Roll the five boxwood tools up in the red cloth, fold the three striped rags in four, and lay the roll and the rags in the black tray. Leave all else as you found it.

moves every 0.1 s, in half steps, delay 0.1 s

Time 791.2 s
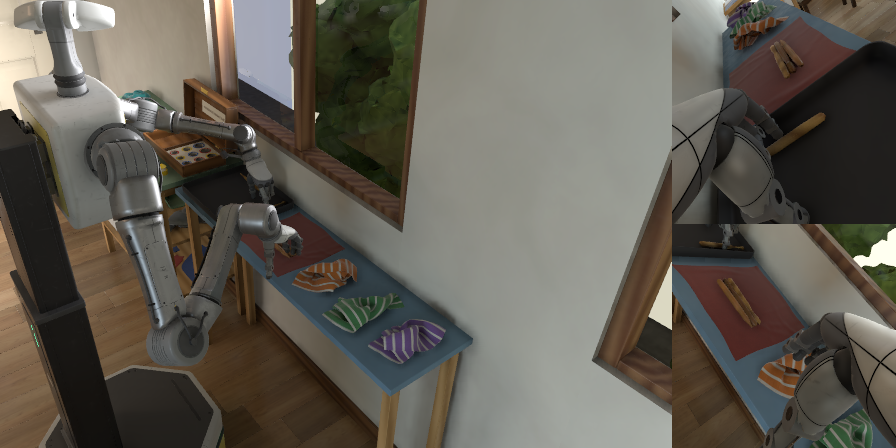C534 R471753572500600500545500589104t509490633i525612635m506613635r489613631e424736477 L444780691500600500439500579057t510499634i516399635m506453580r489457571e349705699

L491498510
L492498506
L495498503
hold
hold
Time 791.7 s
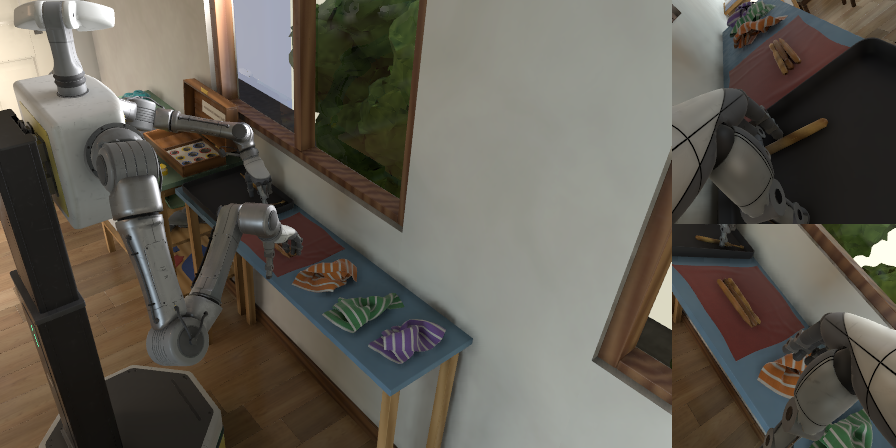C534 R470753572500600500545500589104t509490633i525612635m506613635r489613631e424736477 L442780694500600500439500579057t510499634i516399635m506453580r489457571e347705699

hold
L499498499
hold
hold
L500498497
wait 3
L499494499t501496500i500505500
L500488497t501492499i500509498
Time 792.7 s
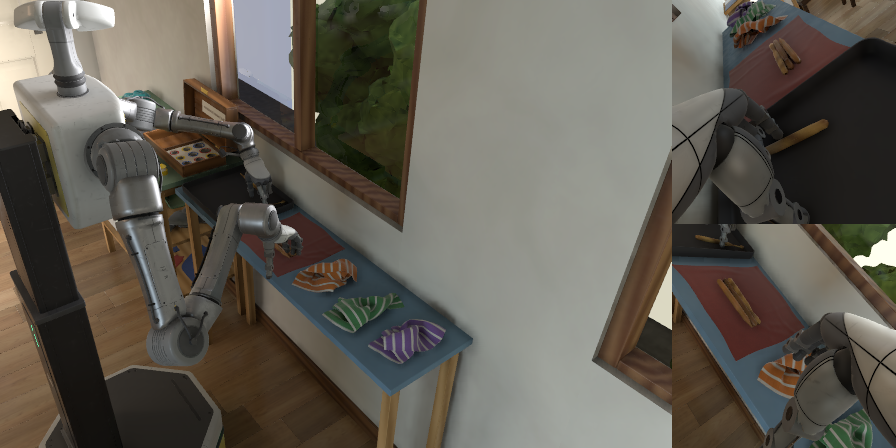C534 R471753572500600500545500589104t509490633i525612635m506613635r489613631e424736477 L442780694500600500439500579057t510499634i516399635m506453580r489457571e347705699

L500480497t502490496i500511495
L501478496t503490492i500510491
L502480494t503490490i500510491
L502484494t502490493i500509494
L502490494t502490496i501510497
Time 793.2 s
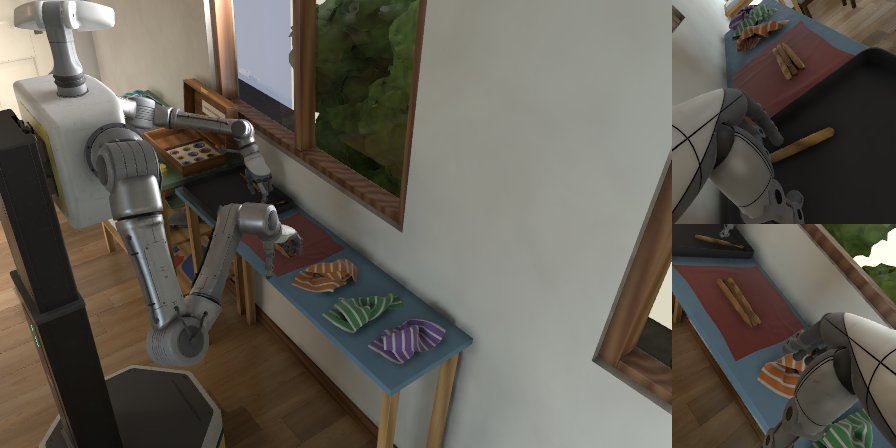C534 R470753572500600500545500589104t509490633i525612635m506613635r489613631e424736477 L443776693500600500439500579034t514485626i516415626m506453580r489457571e347703700

L504496493500498500500i501510499
L502500491t501495500i501505500
L502500491500498500500i500504500
L504500490500498500500t500497500i500502500
L505500488500498500500t499503499i500503499
